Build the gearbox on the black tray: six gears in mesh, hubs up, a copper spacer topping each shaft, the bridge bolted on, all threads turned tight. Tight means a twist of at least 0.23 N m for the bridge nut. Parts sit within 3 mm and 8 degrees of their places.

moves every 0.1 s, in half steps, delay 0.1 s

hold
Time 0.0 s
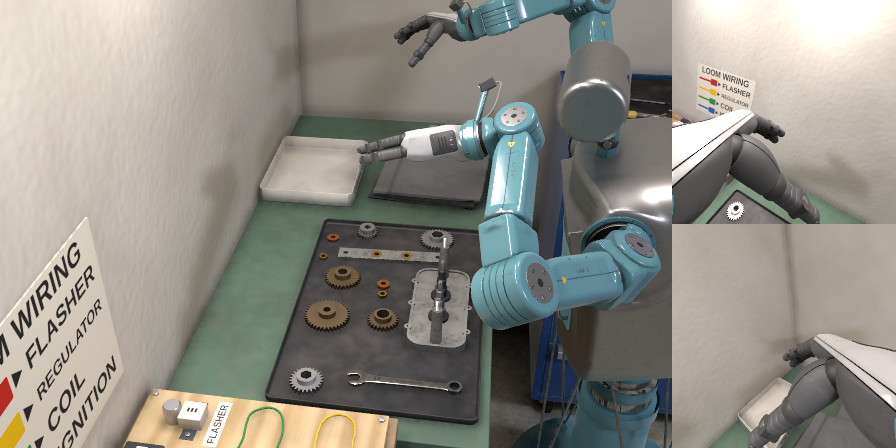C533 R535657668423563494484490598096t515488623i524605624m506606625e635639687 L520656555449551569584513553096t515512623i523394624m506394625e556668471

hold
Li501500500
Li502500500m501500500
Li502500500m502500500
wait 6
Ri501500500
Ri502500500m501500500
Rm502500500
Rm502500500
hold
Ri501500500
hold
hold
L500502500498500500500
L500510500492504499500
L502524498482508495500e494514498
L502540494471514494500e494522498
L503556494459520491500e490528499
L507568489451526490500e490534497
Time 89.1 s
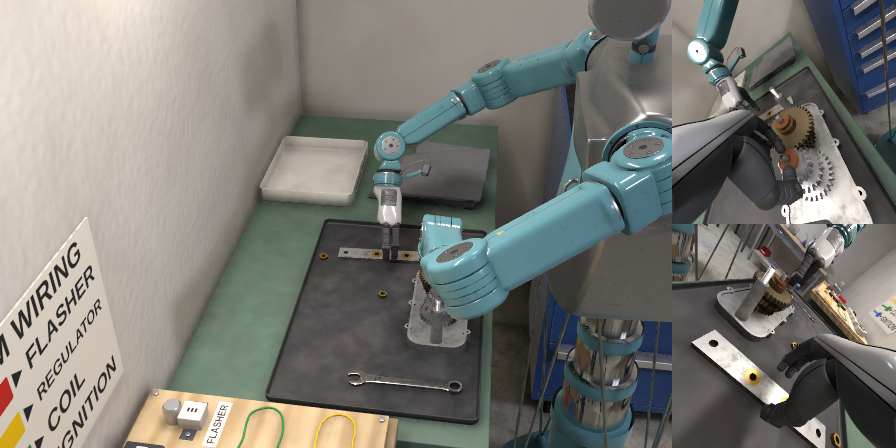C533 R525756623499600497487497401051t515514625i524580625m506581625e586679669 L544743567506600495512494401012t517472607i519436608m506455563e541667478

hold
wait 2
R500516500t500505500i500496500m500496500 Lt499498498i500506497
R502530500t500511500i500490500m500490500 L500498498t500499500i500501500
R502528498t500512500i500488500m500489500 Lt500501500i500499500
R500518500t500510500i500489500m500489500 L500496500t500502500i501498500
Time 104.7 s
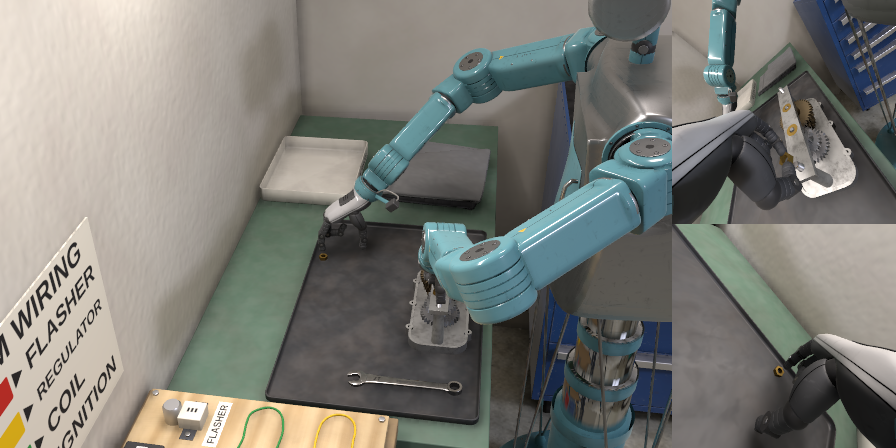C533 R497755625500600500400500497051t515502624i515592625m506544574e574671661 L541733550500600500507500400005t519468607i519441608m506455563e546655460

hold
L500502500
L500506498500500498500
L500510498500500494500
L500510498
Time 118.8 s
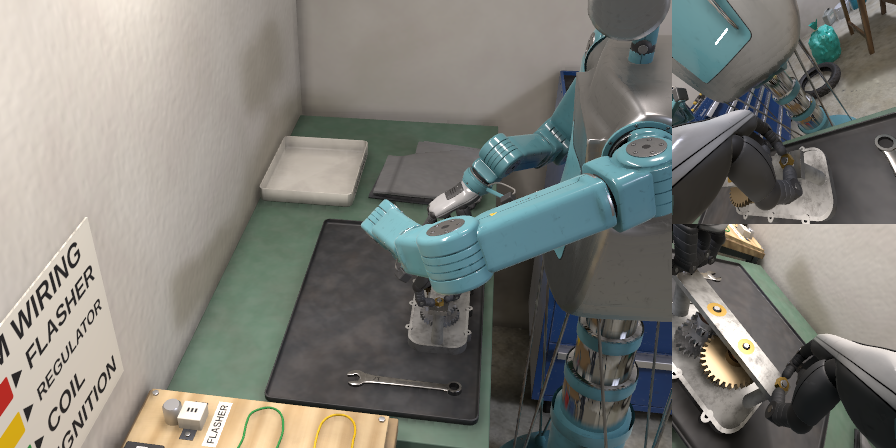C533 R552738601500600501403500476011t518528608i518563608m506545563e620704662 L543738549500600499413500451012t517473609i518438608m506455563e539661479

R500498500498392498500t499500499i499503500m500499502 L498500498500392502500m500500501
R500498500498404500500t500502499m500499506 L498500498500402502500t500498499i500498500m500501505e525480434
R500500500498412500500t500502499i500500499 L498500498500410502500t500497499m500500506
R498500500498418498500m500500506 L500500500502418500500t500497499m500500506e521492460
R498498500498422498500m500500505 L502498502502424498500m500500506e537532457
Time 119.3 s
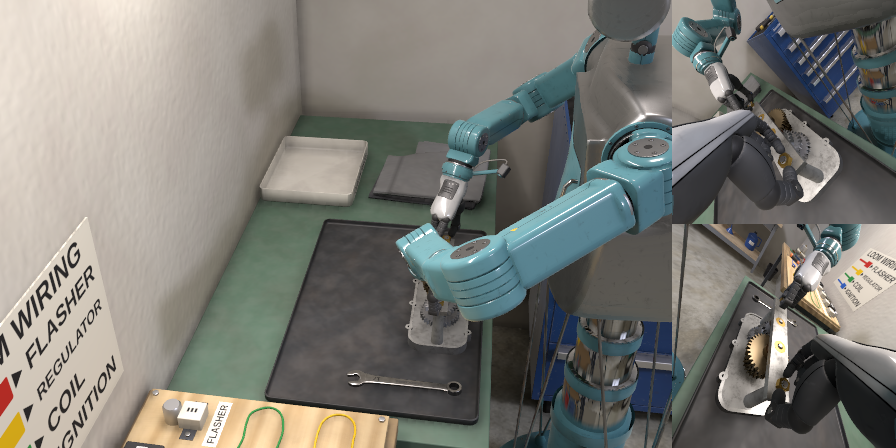C533 R552738601500600501454501411011t518529606i518565608m506543570e609689676 L542738549499600499481498402012t517472607i518435608m506456569e545657463

R500498498498422498500m500500504 L502498500502424498500m500501505e554570453
R502500498500416500500m500500503 L500500496500416500500
R502500498500410500500 L496502496498408502500
R500500498500400500500 L496500500500398502500
R500500498500390500500 L496498500500388502500
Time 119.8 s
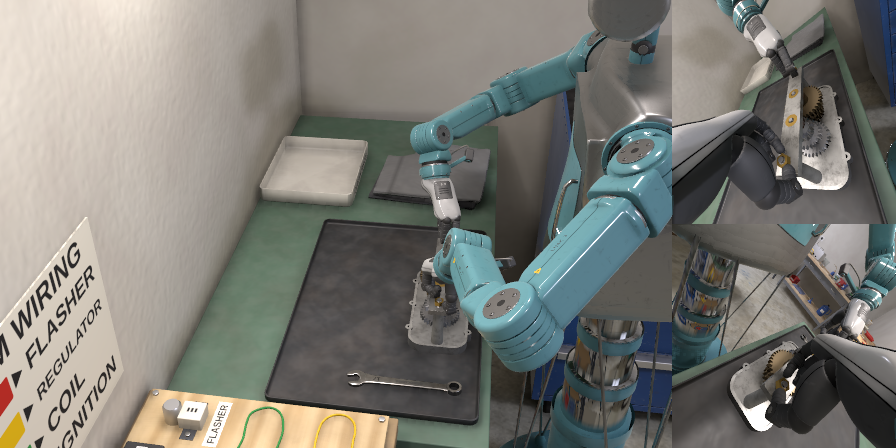C533 R552737600500600500530500405010t518529606i518565608m506543574e593685670 L543738549501600499555498416011t517471606i518435608m506457574e557675457

R502498498500382500500 L498498498500382502500
R502498500500382500500 L498498498500382502500
R500500500500414498500 L500500500500414502500
R500500500 L502500502498458502500
R500500500502492500500
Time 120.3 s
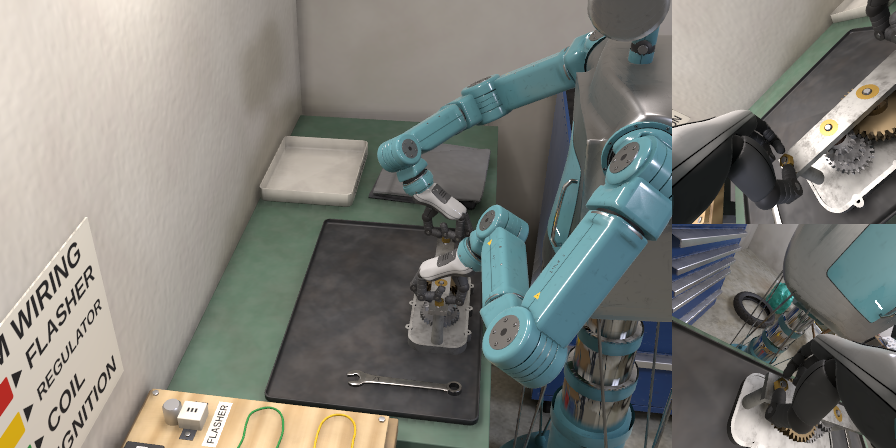C533 R552737600501600499589499455010t518529606i518565608m506543574e578683656 L542737549501600501598499482011t517471606i518435608m506457574e562693470

hold
R500502500 L500502500
hold
hold
hold
hold
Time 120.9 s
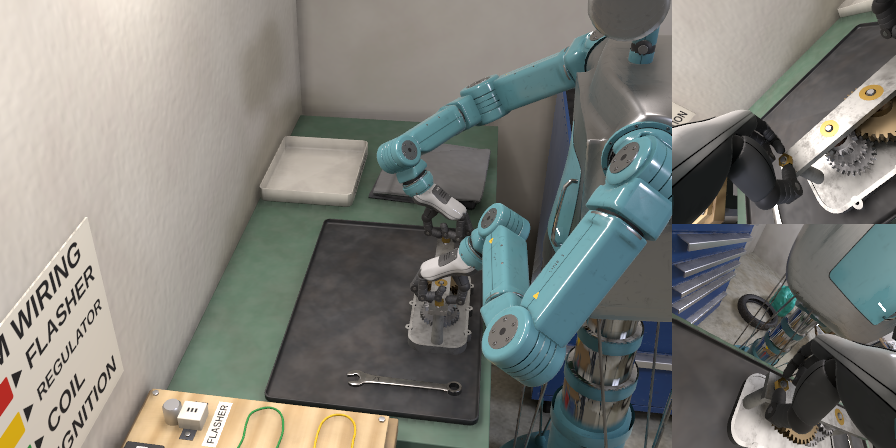C533 R552737600501600500589499455010t518529606i518565608m506543574e578683656 L542737549500600500598500482011t517471606i518435608m506457574e562693471

R500502502500502502500t500504500i500496500 L498500498500502500500t500497500i500504500
R500502502500504502500t500505500i500495500 L498500498500506500500t500495500i500506500
R500500500500512502500 L498500500500514500500
R500500498500526500500t500499500i500500499 L500500500500526500500t500498500
R500500500500560500500t500501498i500498498m500500499 L498500502500560500500t500499499i500503498e488450453
R500500500500596500500t501505497i501495497m500500497 L500502502500596500500t500496497i501505496m500500497
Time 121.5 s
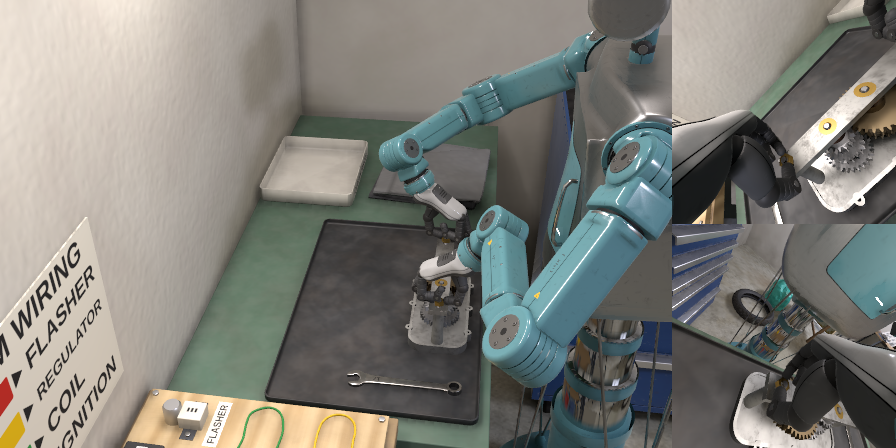C533 R552737600500600500582500442006t517531607i518561607m506543574e582684660 L542737549500600500594500467006t517468607i518439609m506457574e561688465

R498500502500614500500t501507497i501493497 L500500500500616500500t501494496i502507495
R498502502498616500500m500500497 L502500500502618498500i501506497m500500497
R500502502498606502500t500507497i501492497m500500497 L502500502502606498500t501493497i501508497m500500497e461420485
R500500502500592502500m500500497 L502498502502592498500m500500497
R500500502500584500500m500500497 L500498502502584498500m500500497e450430524
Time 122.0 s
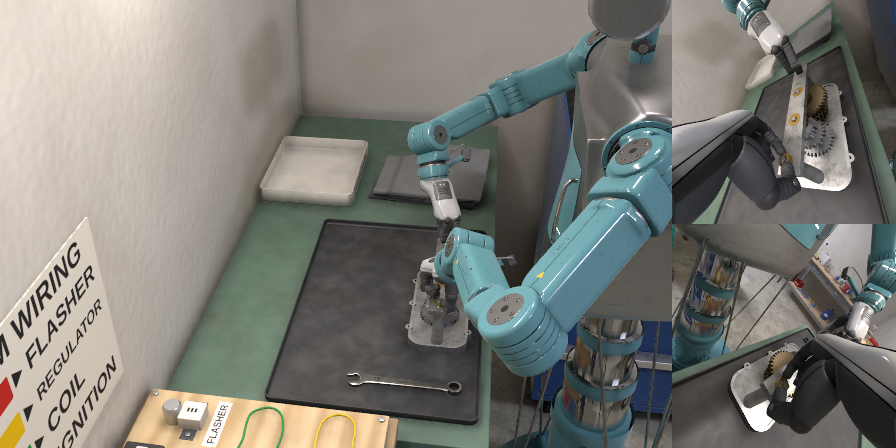C533 R552737600499600501500501400006t518532606i518561607m506543569e601687674 L542737549500600499527499404005t517467606i518439608m507457569e553668457

R500502502500580500500 L500500500502580500500m500500497
R500502502500578500500m500500497 L500500500500578500500t501494497m500500497
R500502502500580500500 L500500500500580500500t500495498i501507497m500500497
R500502502500594500500m500500497 L500500500500596500500
R500502502500610500500 L502500500502610500500i501506497m500499498
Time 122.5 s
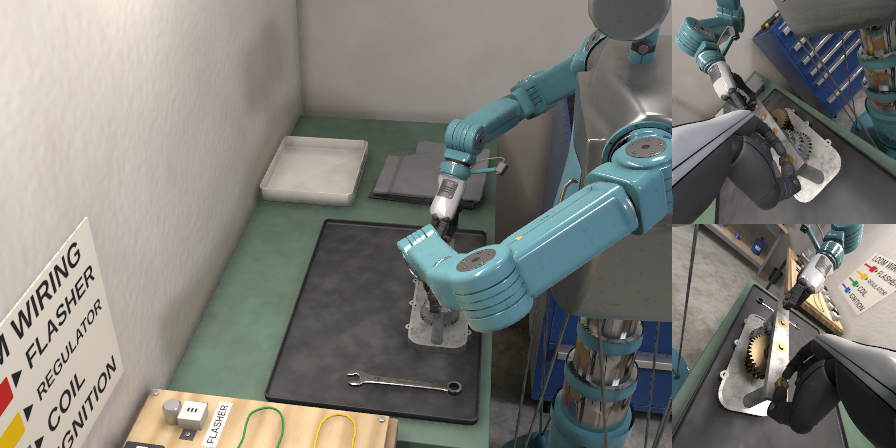C533 R552737601500600501434501425005t518532606i518561608m506543565e614693674 L542737549500600499457499410005t518467606i518440608m507457565e544661467

R500502502500618500500 L502500502502618498500t500496498
R500502502500620500500i502491496m500501499 L502500500500620498500m500499499
R500502502500620500500 L502500500500620500500m500499499e472502603
R500502502500608500500 L502500500500610500500t500497498i501505498
R502502500502568500500 L502500500500568500500
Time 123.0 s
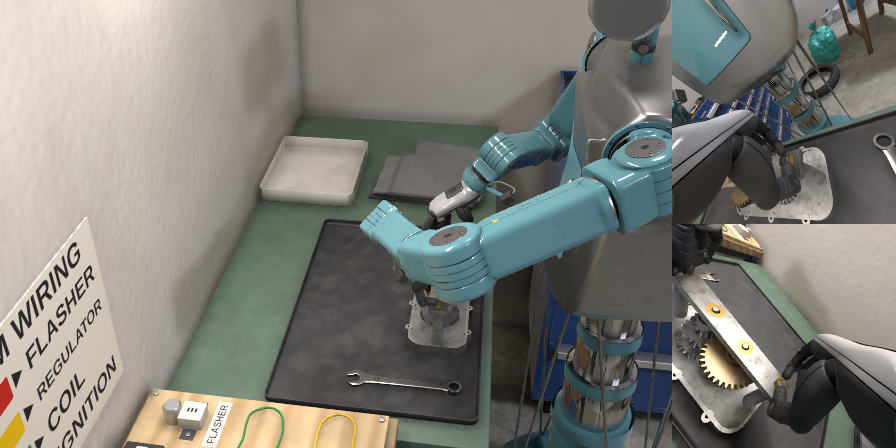C533 R552737601500600500402500519005t518532606i518561608m506544563e620711649 L542737549500600501400500491005t518468606i518440608m507455563e537664491

L502500500498526500500
R500502500502504500500 L500500500498506500500
Rt500505498i501493496m500501499
hold
Lt500497499i501504498
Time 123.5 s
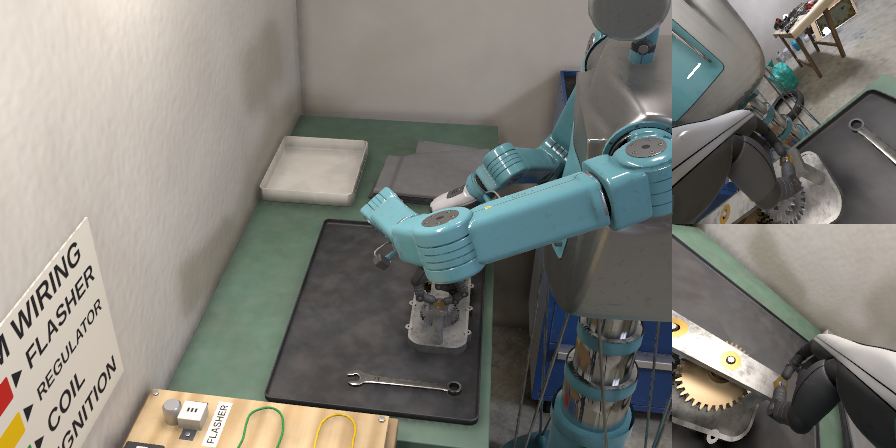C533 R552737601500600500408500538006t518532606i519561608m506545563e620713645 L542737549501600500401500512006t518468607i518440608m507455562e536664494

Rt500502499i501497498 L500498500500498500500t500499499i500502499
R498500500500498500500t500499500i501500500m500499501 L500498500500496500500t500501500i499500500
R498500500500490500500i500501500 L500498500500490500500i500499500
R498500500500482500500t500498500i500502500 L500500500500482500500t500502500i500498500
R498500500500452500500t500497501i499503500 L500500500500454500500t500503500i500497500
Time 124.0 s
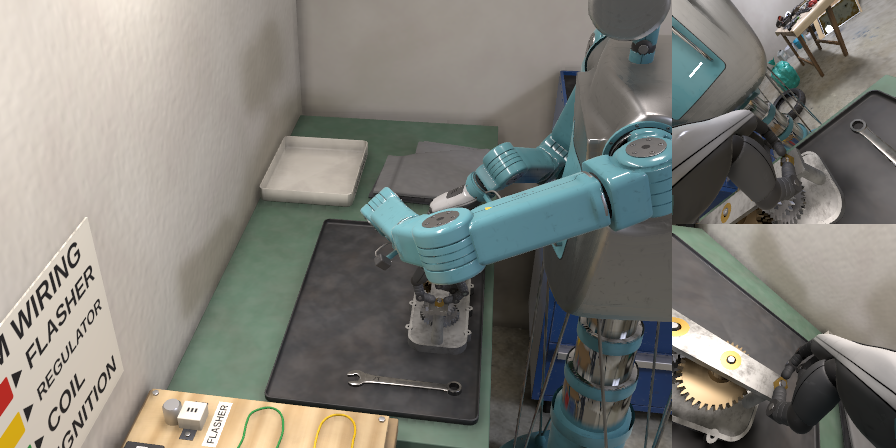C533 R552737601500600501406500534007t518531606i519561608m506544563e620712647 L543737549500600500400500507007t518469607i518439608m507455562e537664492

R498500498500412498500 L500500500500414500500t500503500i500497500e514500427
R500500498500386498500t500498500 L498500500500386500500t500501500i500497500m500501505
R500500498500376500500t500500499i500502500m500499505 L498502498500376500500m500501506e532492397
R500500498498384500500t499501500m500500506 L498500498500384500500t499500500m500500506
R500498500496396500500t499501500i499501500m500500506 L498500498500396500500m500500506
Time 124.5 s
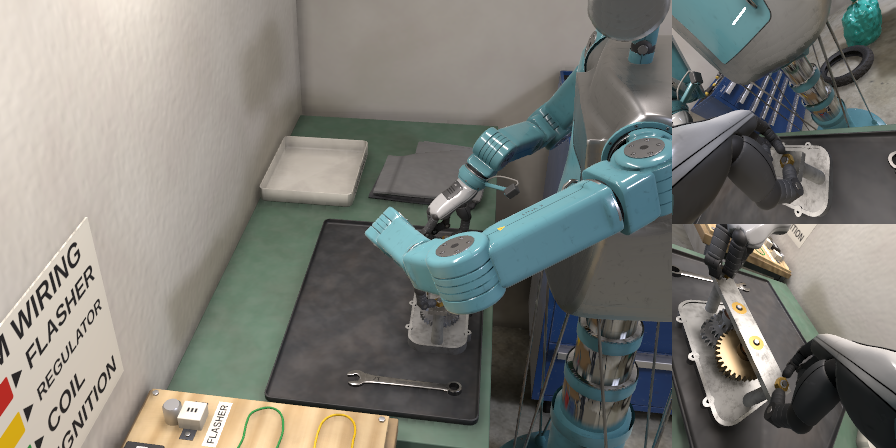C533 R552738601500600502413501452011t518528606i518565608m506544566e616696671 L542737549500600499429499430011t518471607i518435608m507456567e543663470

R500498500496406498500m500500506 L498500500500406500500m500500505
R498498500498410498500 L500500500502412500500m500501504e530498451
R498500500500414500500m500500503 L504500500502416500500e542532454
R500500498498416500500m500500502 L504500500502416500500e559566459
R502500498500412498500 L500502498500412500500
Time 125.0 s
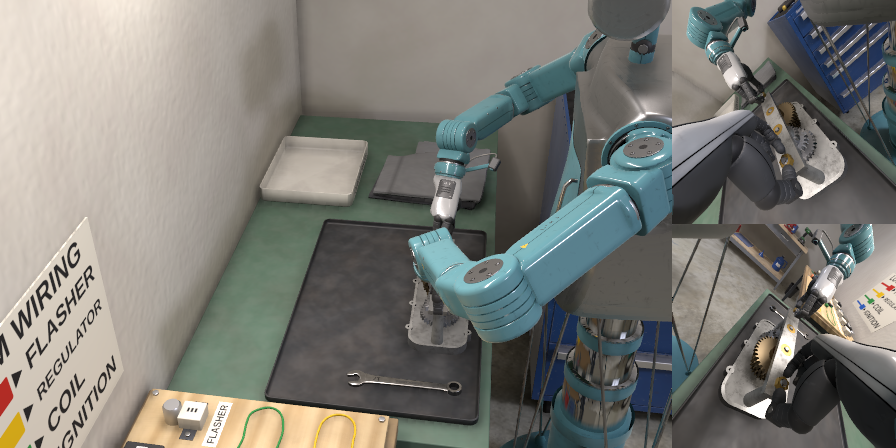C533 R552738601499600501475501403010t517529606i517565608m506543573e603685675 L543737549500600499501499400011t517471606i518435608m507457574e553668457

R500498498500408500500 L496500498500406500500
R500500498500402500500 L494500498500400502500
R502500498500390500500 L496500498498388502500
R502500498500380498500 L498500498498378502500
R502500500500376500500 L498500500500374502500
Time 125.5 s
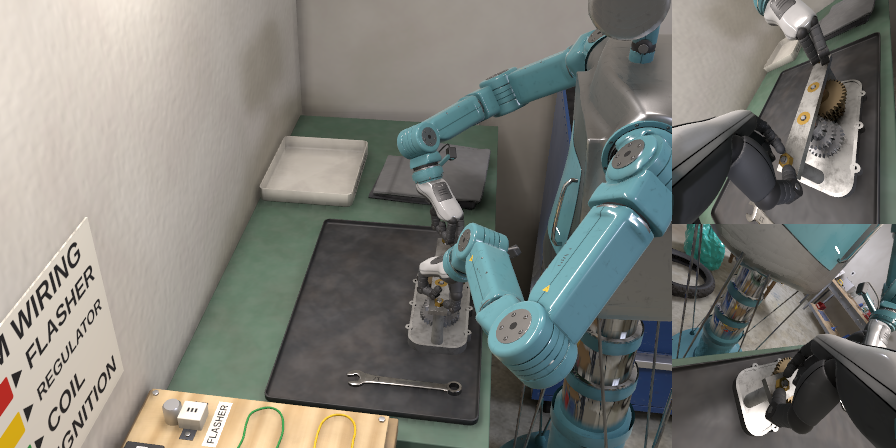C533 R552738600499600500560500420010t517529606i517565608m506543574e584683663 L542737549501600500579499439011t517471606i518435608m507457574e563688462

R502500500500394500500 L500500500500394502500e517580591
R500500500502440500500 L504500500498440500500
R500502500502480500500 L502500500496478500500
hold
hold
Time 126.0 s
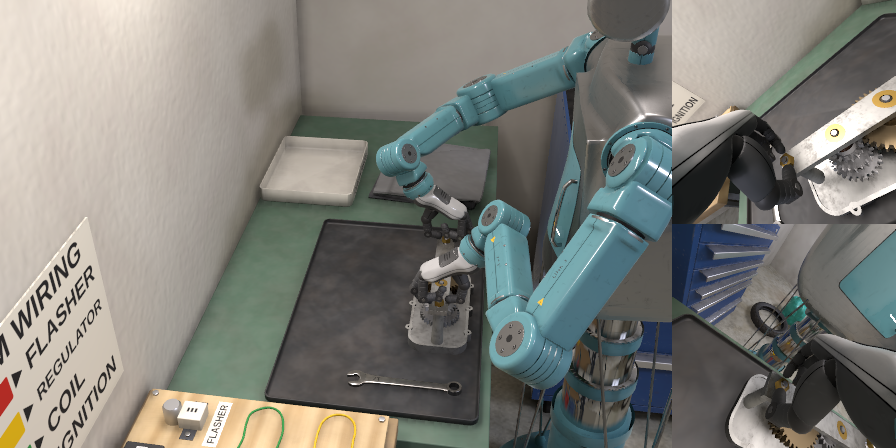C533 R552738600500600500595500468010t517529606i517565608m506543574e576682654 L542737548500600500600500496011t517471606i518435608m507457574e566698474

R500500500500502500500t500502500i500498500 L500502500500504500500t500498500i500502500
R498498500500506500500t500505500i501494500 L500504502500506500500t500495500i500505500
R498498500502512500500 L500502500500514500500
R500500500502526500500t500499500i500499499 L500500500500526500500
R500502500500564500500t500501499i500498498m500500499 L498500500500564500500t500500499i500502499
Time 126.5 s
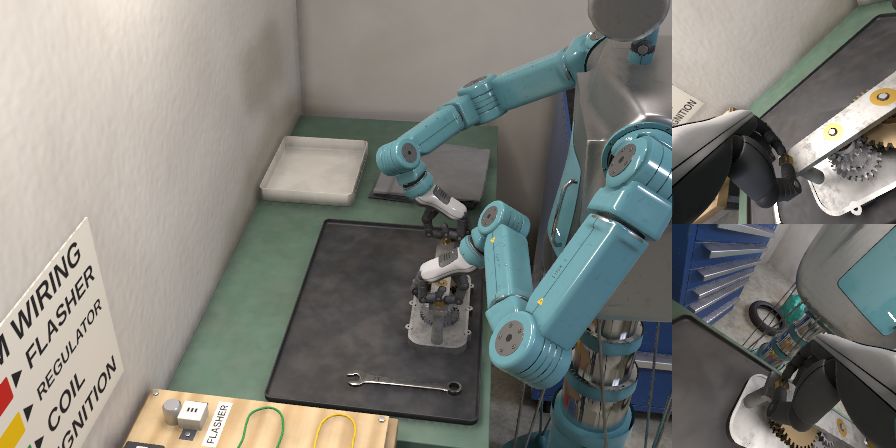C533 R552737600500600501593500462005t517532607i518561609m506543574e577682655 L542737548500600500599500488006t517468607i518439609m507457574e565697471

R500502500500600500500t501505497i501495496m500500497 L498502502500600500500t501497498i501505497m500500498e479422419
R498502502500620500500t501507497i501494497 L498502502500620500500t501494497i502507496m500500497
R498500502500622500500m500500497 L500500500500622498500t500493497m500500497
R498500502498612502500t501508497i501492497m500500497e579504562 L500500500502612498500t500492497i501507497m500500497
R498500502498598502500m500500497 L500500502504598498500i501508497m500500497
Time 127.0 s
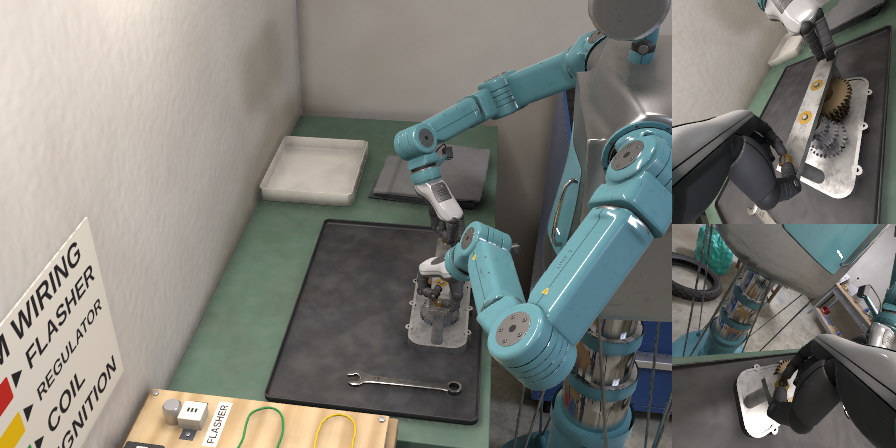C533 R552738600501600501527501404006t517532606i518562608m507543571e595685671 L542738549500600498552499414005t518468606i519440608m507457571e558676456

R498500502498590500500m500500497 L500500502504590498500m500500497e453432512
R498502502500586500500e562516517 L500500500502586500500t501493497i501507497m500500497
R500502502500584500500m500500497e562532501 L498500500500582500500t502494497m500500497
R500502502500586500500 L498500500500584500500t501495497i501506497m500500497
R500502502500594500500i502492496m500500497 L500500502500596500500m500500497
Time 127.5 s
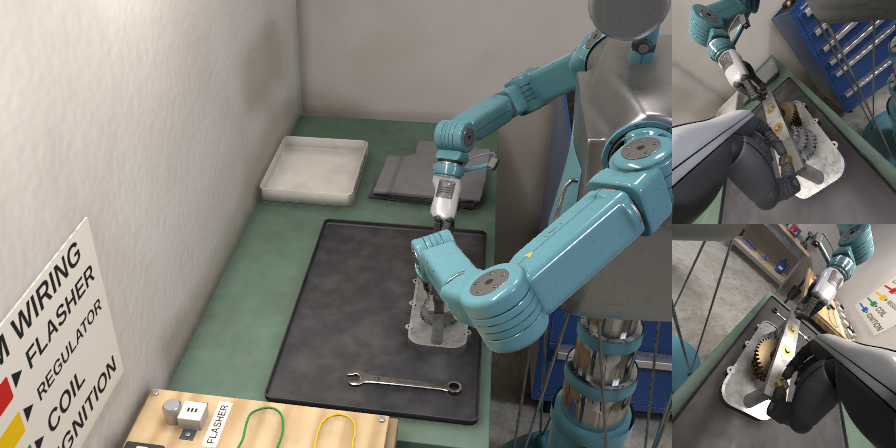C533 R552737601500600501450501413005t518532606i518562608m507544566e611690675 L542738549500600500476500403005t518468606i518440608m507457566e548664463

R500502502500604500500 L502500502502606500500t500496498i501505497m500499498
R500502502500614500500 L502500502502614500500
R500502502500620500500m500501499 L502500500500622498500m500499499e462504599
R500502502500624500500 L502500500500626500500m500499499
R500502502502620500500 L502500500498620500500
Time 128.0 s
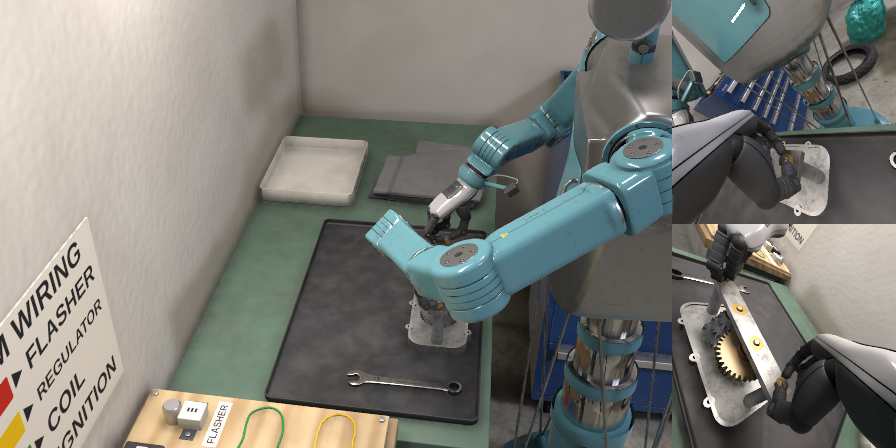C533 R552737601500600500400500492006t518532607i519561608m507544563e621708656 L542738549500600501406500466005t518467606i519440608m507455563e539666484

R500502502502582500500 L502500500498580500500e486494571
R500502500502536500500 L502500500498534498500
hold
hold
R500500500500496500500t500506497i501494497 L500498500500498500500i500505498
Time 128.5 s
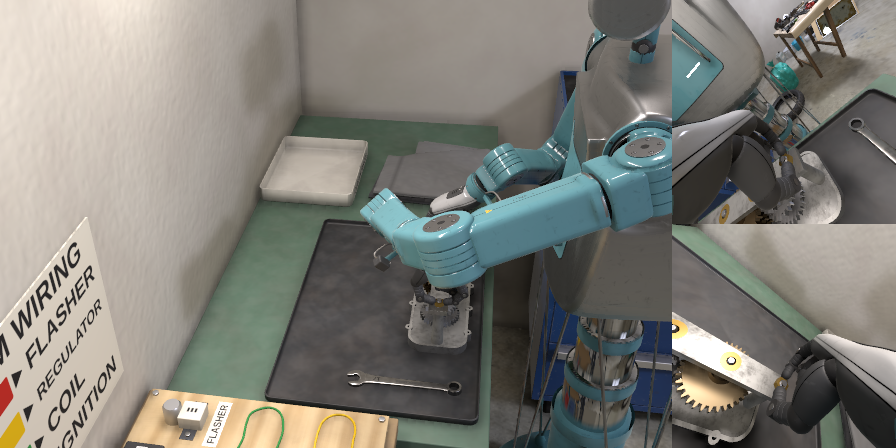C533 R552737601500600500408500539006t518532607i519561608m507545563e621713643 L542738549501600500401501512006t518468606i519440608m507455563e537665493

R498500502500494500500t500502499i500498499 L500496500500496500500t500499499i500502499
R498500500500486498500t500499500i500501500 L500496500500488500500t500501500i500499500
R498500500502474498500 L500496500500474500500
R498500500500436500500t500497501i500502500 L500500500500436502500t500502500i500497500
R498502500500400500500i500503500 L498502502500400502500t500503500i500496500m500500501e519502414
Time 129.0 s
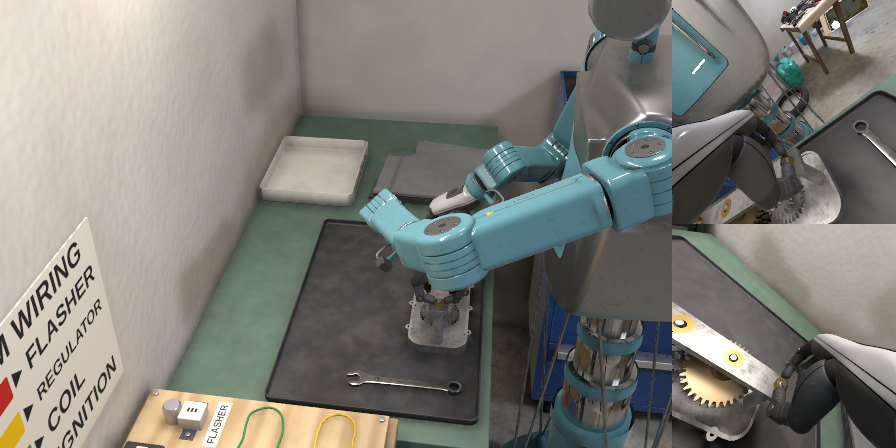C533 R552737601500600500403500525008t518531607i519562608m507545563e621710651 L543737549501600501400501497007t518468606i518439608m507455563e538666487

R500502500500380500500t500498500 L498502500500380500500m500501504
R502500498500376498500i499502500m500499503 L498500500500378498500
R502498498498386498500t499500499m500500506 L498500498500386500500m500501505e537488413
R500498498496398498500m500500506 L498500498500396500500i499500500m500500506
R498498500498404498500m500500506 L498500498502406500500m500500506
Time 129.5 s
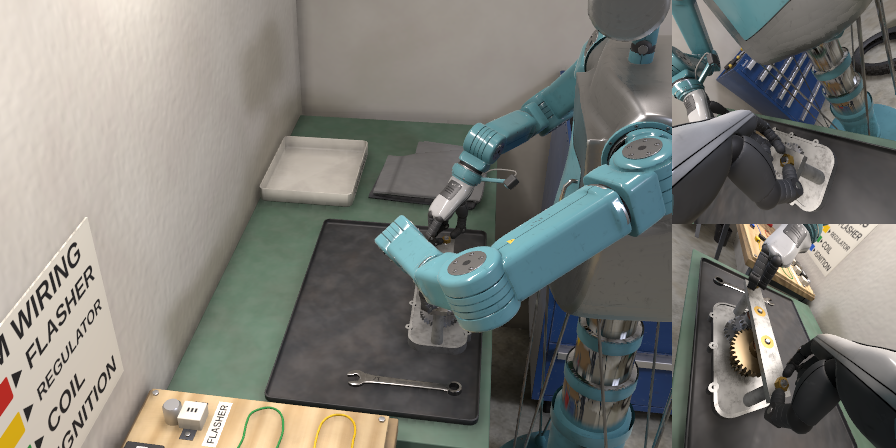C533 R552738601500600502428501431011t518528607i518565608m507544567e613692674 L542738549500600499449499414011t518471606i518435608m507456568e546664465

R498500500498408498500t500501500m500499505 L502500500502412500500m500500505e540520451
R500500498498412498500 L502500500502414500500e557556457
R502500496498412500500m500500502 L500502500500410500500e562574469
R502500498500406500500 L498502498498406500500t499500500
R500500498500400498500 L496500498500400502500
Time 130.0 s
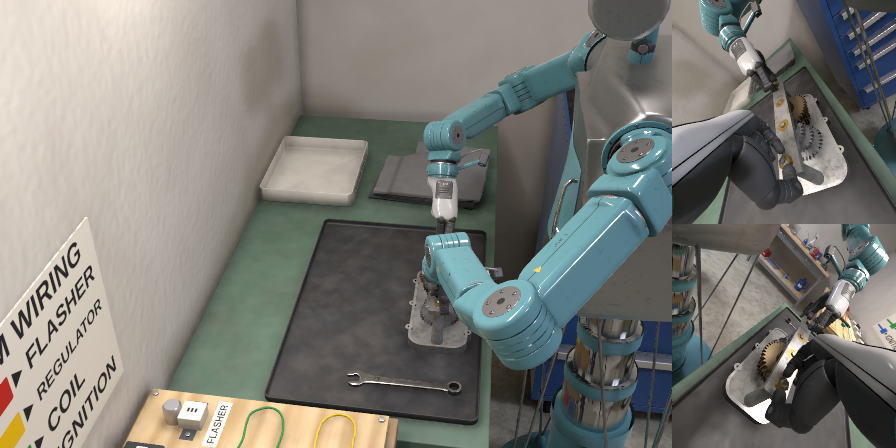C533 R552738601500600501500501400010t518529607i518565608m507543574e598685673 L542738549501600499526499404011t518471606i517435608m507456574e559676456

R500500498500390498500 L496500498500390502500
R502500498500382500500 L498500498500380502500
R502500500500378500500 L500500500498374502500
R502500500500384500500 L500500500498382502500
R500500500500424500500 L502500500498424500500e514552571
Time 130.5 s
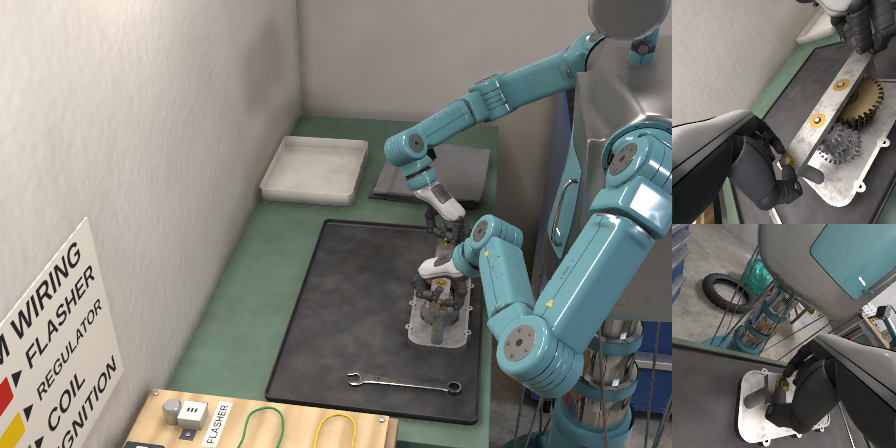C533 R552738600500600500585500447010t518529607i518565608m507543574e578682656 L542738549501600500596500472011t517471606i517435608m507456574e568698470

R500500500502470500500 L502502498498468500500
hold
hold
L500500502
hold
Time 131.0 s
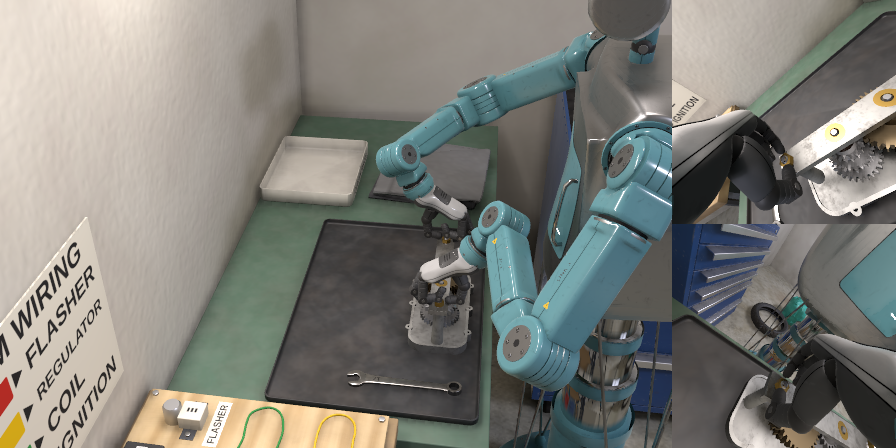C533 R552738600500600500595500468010t518529607i518565608m507543574e576682654 L542738548500600500600500495011t517471606i517435608m507456574e569700474

hold
R500500500500502500500
R500500500500504500500 L500500502500502500500
R500498500500512500500 L500500502500504500500
R500500500500526500500 L500500500500504500500
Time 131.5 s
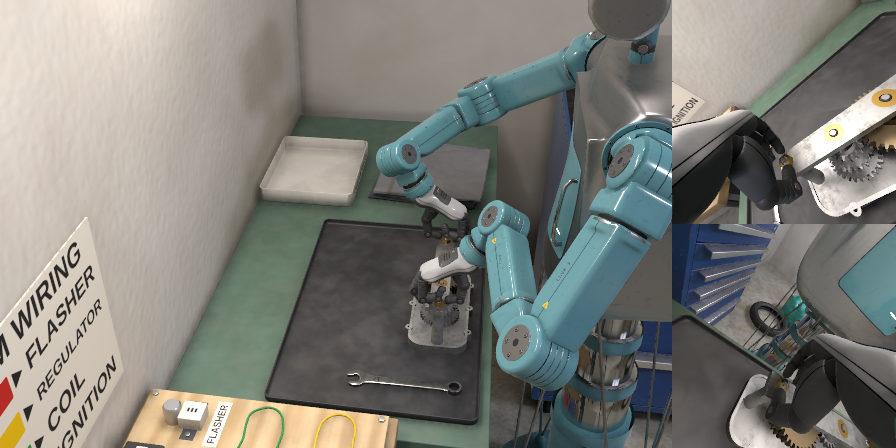C533 R552738600500600501593500464010t518529607i518565608m507543574e576682654 L542738549500600500600500494011t517471606i517435608m507456574e568700474

R498500500498554500500 L500500500500504500500
R498500498498580502500 L500500500500506500500
R500500500500596500500 L500500500500506500500
R500500502500592500500 L500500500500506500500
R498500502500560500500
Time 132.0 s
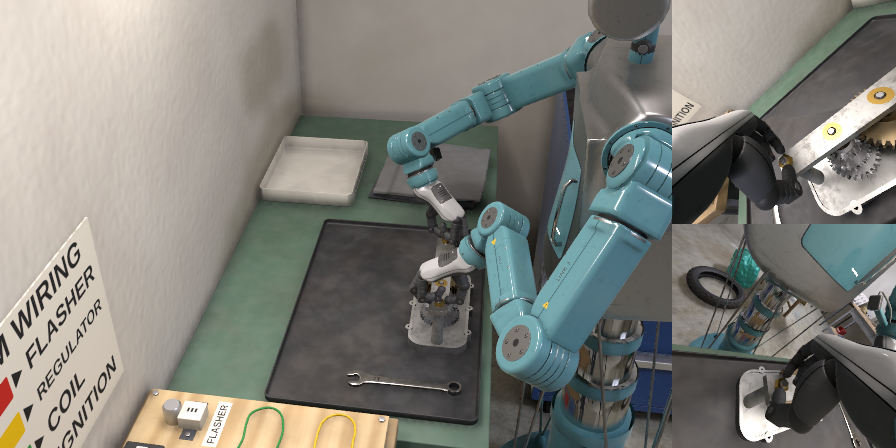C533 R552738600500600501551501414010t518529607i518565608m507543574e589685666 L542738549500600500599500489011t517471606i517435608m507456574e568699473

hold
L500500498
hold
hold
R502500498498502500500t500505500i500495500 L500500500500502500500t501495500i501505500
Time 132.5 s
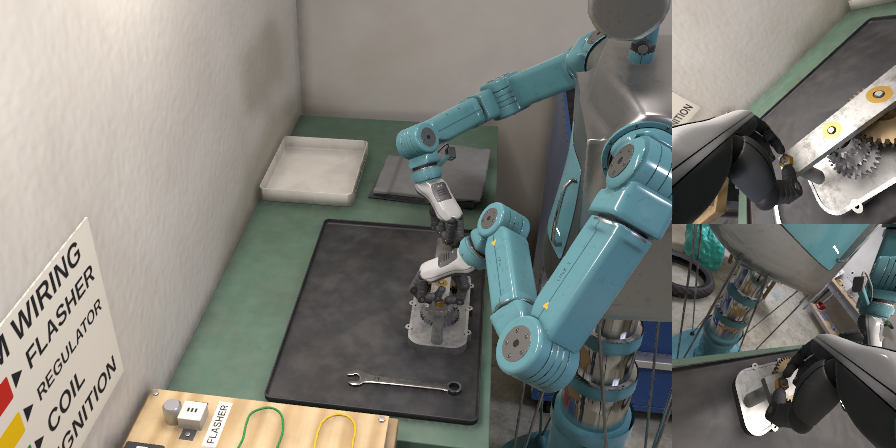C533 R552738600500600501542501409010t518529607i518565608m507543574e591686667 L542738549500600500599500488011t517471606i517435608m507456574e568699473

R502500498498506500500 L500500498500506500500
R502502500500512498500 L500500498500512500500t500496500
R500502500500524498500t500499499i500499499 L500500500500526500500t500501499i500501499
R500502500500550500500t501502498i501497498m500500498e534498527 L498500500500562500500t500498498i500504498m500500498
R500500500500574502500t501505497i501494497m500500497 L498500500500598500500t500495497i501506497m500500497
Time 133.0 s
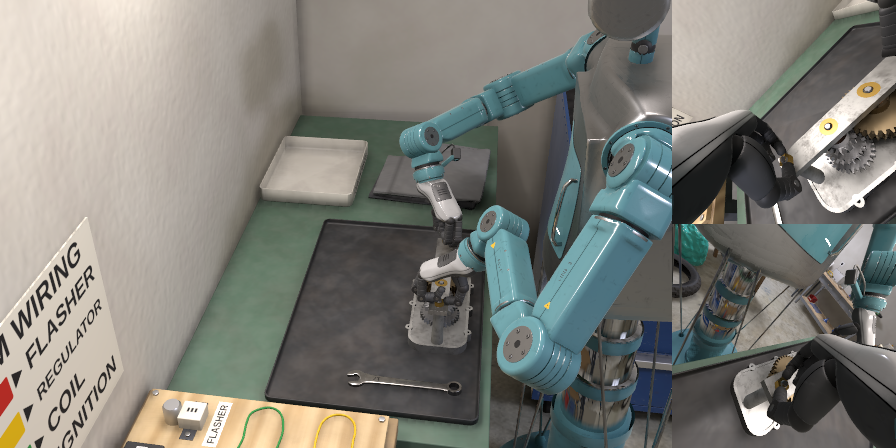C533 R552738600500600500522500403006t517531606i518561608m507543573e595686670 L542738549500600499594499466006t518469606i518439608m507456573e567695467

R500500502500588500500t501507497i501494497m500500497 L500500500500618500500t500493497i501506497m500500497
R500500502500590500500t501508497i501492496m500500497 L502500502502620498500t500492497i501508497m500500497e462406447
R502500502500584500500m500500497 L502500500502610498500m500500497
R502500500498576502500m500500497 L502500500502600498500m500500497
R502500500498570502500m500500497 L502500500502594498500m500500497e449438514
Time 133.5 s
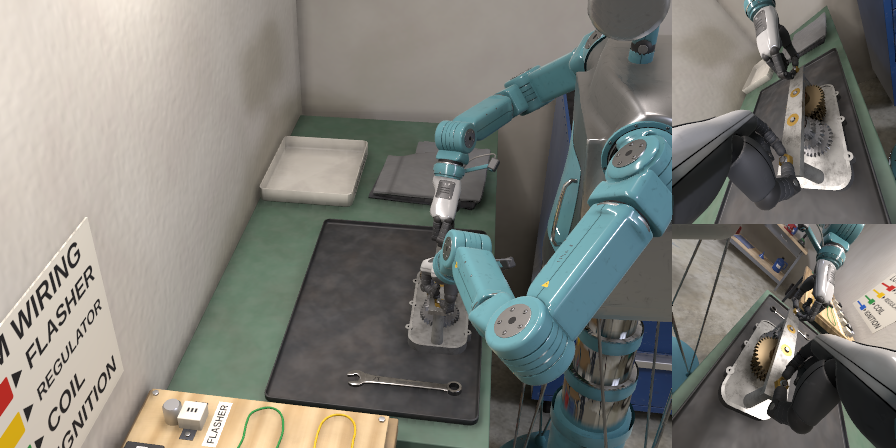C533 R551738601500600500450500413005t518533606i518561608m507544568e609688676 L542738549500600499523499403005t517468606i518440608m507456568e557674456

R502500500500566500500 L500500500502590500500t501494497i501507497m500500497
R502500500500566500500m500500497 L500500500502586500500m500500497
R502502500500572500500 L500500500500594500500t501495498i501506497m500500497
R502502500500580500500 L502500500500606500500m500499498
R500502500500586500500t501506497m500501498 L502500500502614500500m500499498
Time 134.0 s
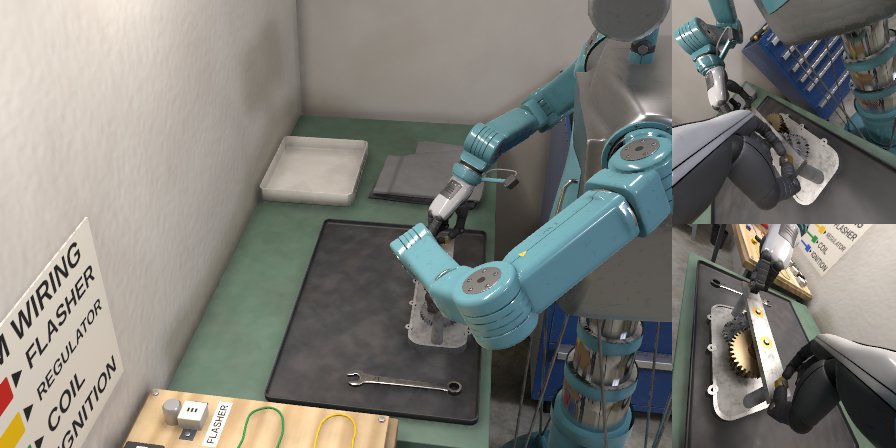C533 R552738601500600500409500459005t518533606i518561608m507544564e618699669 L542738549500600499443499418005t518468606i518440608m507456564e546668467

R500502500502590500500 L502500500502620500500t500496498i501505497e460504596
R502500500502592500500 L502500500500622500500
R502500498502592500500 L502500500500622500500
R502500498502572500500 L502500500500594500500t501496498e480492580
R500500498502538500500t500506498 L502500500500550500500
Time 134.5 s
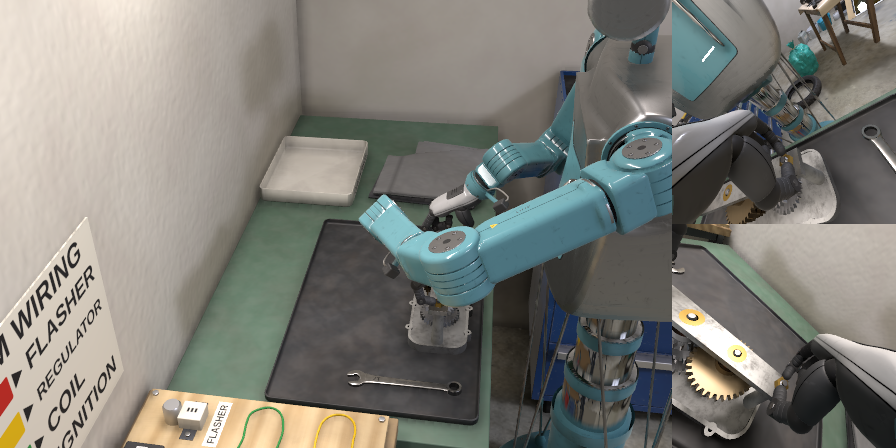C533 R552738601500600500406500533005t518532606i518560608m507545563e621713646 L543738549501600501400501505006t518468607i518440608m507455563e538668491

Ri501493497
R500500500500502500500 Lt500495497i501505498
hold
Rt500504498i501495497 Lt500496498i501504499
R500500500500498500500t500501499i500498499 L500500498500498500500t500499499i500501499
R500500500500494500500t500499500i500501500 L500498498500494500500t500501500i500499500
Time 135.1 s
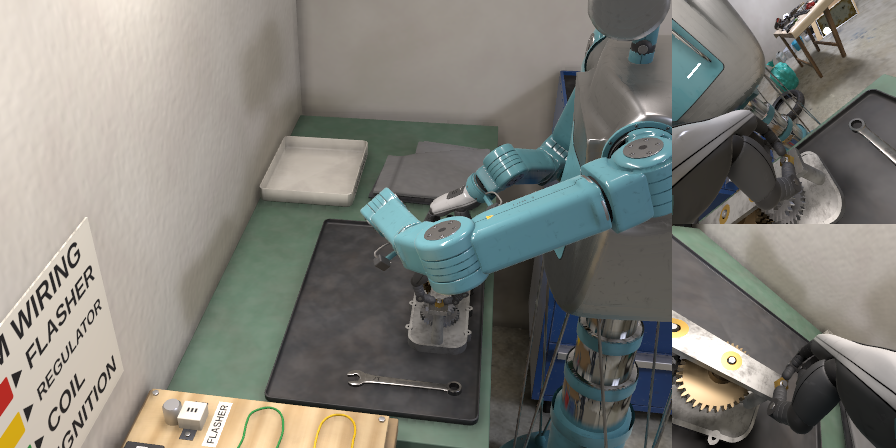C533 R552738601499600500408499538005t518532606i518560608m507545563e621713645 L543738549501600500401501512006t518468607i518440608m507455563e538668493

R500500500500488500500t500498500i500502500 L500500500500486500500t500502500i500498500
R500500500502474500500t500497501i500502500 L500500500500474500500t500503500i500497500
R498500500502436500500t500497500i500503500 L500500500500438502500t500503500i499497500
R498500498500400498500m500499503e491440611 L498500500500400502500i499497500m500500502e523502414
R500500498500380498500m500499507 L498502500500380500500m500501506
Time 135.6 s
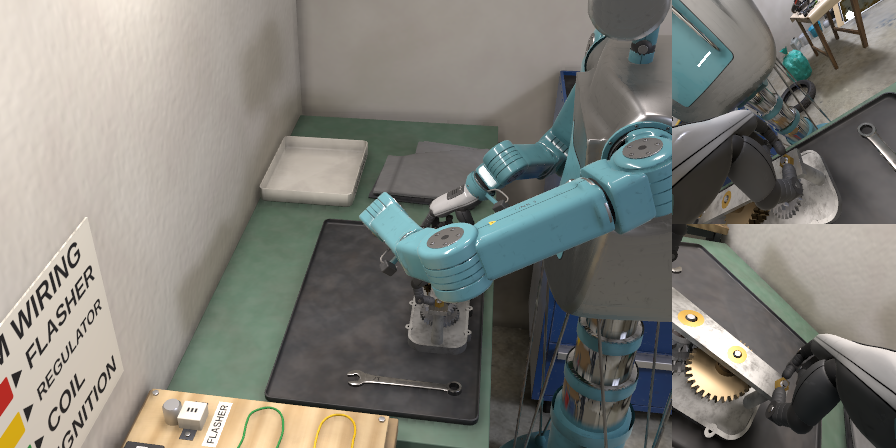C533 R552738601500600501400500506010t518529607i518563608m507545563e620707658 L543738549500600500402500479011t518471607i518437608m507455563e540669482

R500500498498378498500m500498507 L496500500500378500500t500499500m500502507
R500500500498384500500m500500506 L498500498500384500500m500501507e539492411
R498498500496392500500m500500505 L498500500502390500500m499500505
R498498500498398498500 L502500500502398500500t499500500m499499504e549514434
R498498500498402498500 L502500500502402500500e564550447
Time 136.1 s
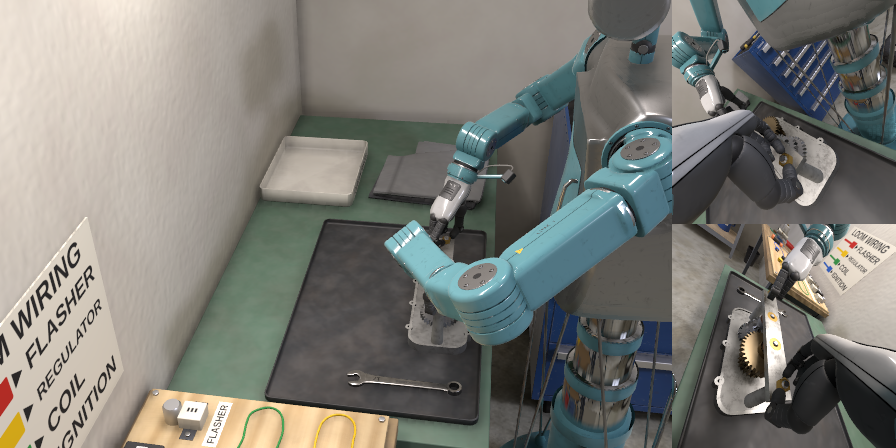C533 R552738600500600501443500418010t518529606i518564608m507543573e609688676 L542738549500600499468499405010t518471607i518435608m506457572e551669461

R500500498498402500500 L500500500502404500500e575574462
R500500498498400500500 L498500498500400500500
R500500498500398498500 L498500498498396500500
R502500498500392498500 L498500498500390502500
R502500498500384500500 L498502500500382502500
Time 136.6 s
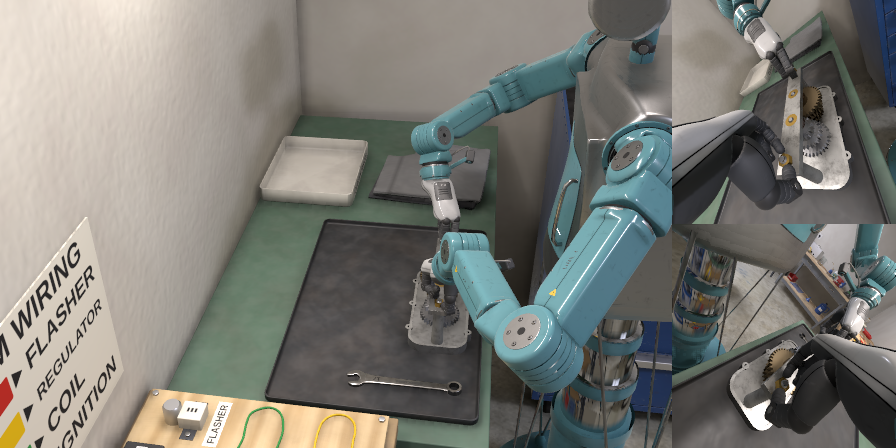C533 R552738600500600500528500404010t518529606i518564608m507543574e591684669 L542738549501600499553499415011t517471607i517435608m506456574e566686457

R502500500500378500500 L498500498498376502500
R502500500500376500500 L500500498498376502500
R500500500500406500500 L502500500498406500500
R500500500502454500500 L504500500498452500500
hold
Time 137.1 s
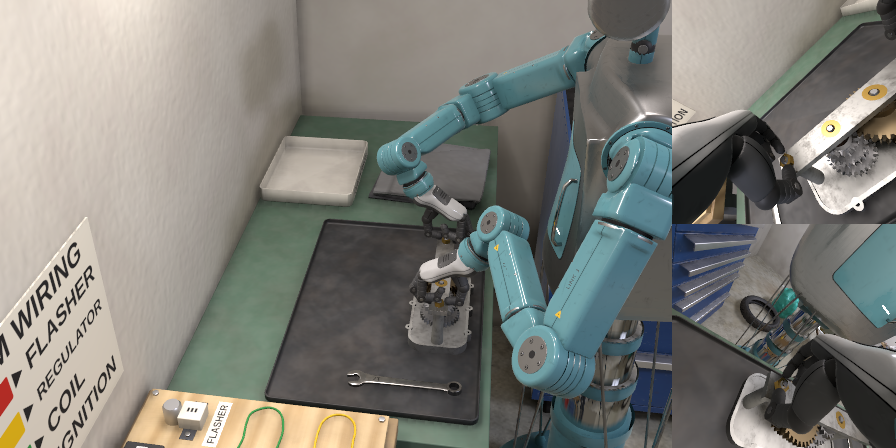C533 R552738600501600499594499466010t518529606i518564608m507543574e576681654 L542738548501600501600499493011t517471607i517435608m506456574e575705475

hold
R500500500500500500500
hold
hold
R500500500500502502500t499503500i500496499 L500502502500502500500t500496500i500503500
R500500500500506502500t499505500i500495499 L498502502500506500500t500495500i500505500
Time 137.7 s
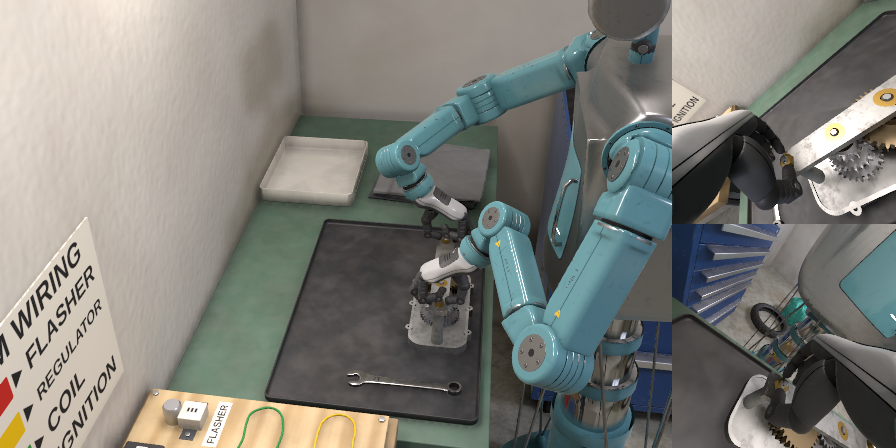C533 R552738600501600500595499468010t518529606i518564608m507543574e576681654 L542738548500600500600500495011t517471607i517435608m506456574e575705476

R500500500500512500500i500496500 L498502500500514500500i501505500
R500500500500526500500t500502500 L500500500500526500500t500499499i500501499
R498500500500564500500t501501499i501498499 L498502500500562500500t501497498i501502498m500500498
R498502500500600500500t501504497i501495497m500500497 L498502502500600500500t501494496i501505496m500500497e465426415
R498502502500620500500t501506497i501493496 L498500500500620498500
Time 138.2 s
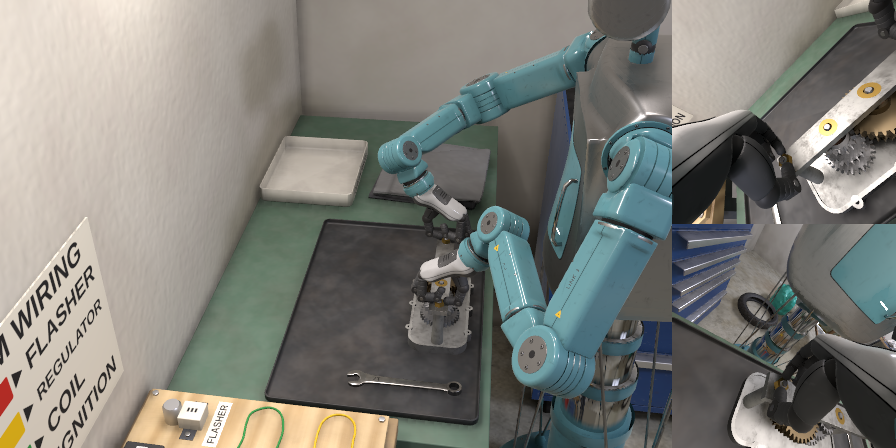C533 R552738600500600500579500439005t517532606i518561608m507543574e583683661 L542738549500600499593499463006t518468606i518439607m506456573e571697465

R498500502500622500500t501506497m500500497 L498500500502624498500t500492497i501506498m500500497
R498500502500616500500t501507497i502491496m500500497 L500500502502616498500m500500497
R500500502500606500500m500500497 L500498502504604500500m500500497
R500500502498600500500m500500497 L498498502504598498500i501506498m500500497e443436509
R500500500498596500500i501492496m500500497e577534510 L498500502502596498500i501507497m501500497
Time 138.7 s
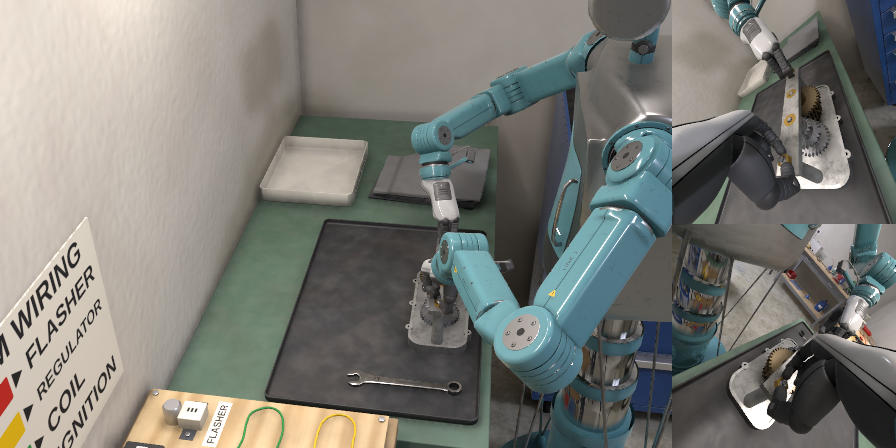C533 R551738600500600501490501400004t518532606i519560608m507543568e602686675 L542738549500600499517499402005t517467606i519439607m506456568e559677457

R502500502498598500500t500505498m500500497e579554488 L498500502500598500500
R502502502500606500500i501493496m500500497 L500500502500606500500t501492496m500500497
R502502500500616502500t500504498 L500500502502618500500
R500502500500624502500i501494497m500501498 L500500502502624498500
R500502500500626502500 L502500502500626498500m500499499
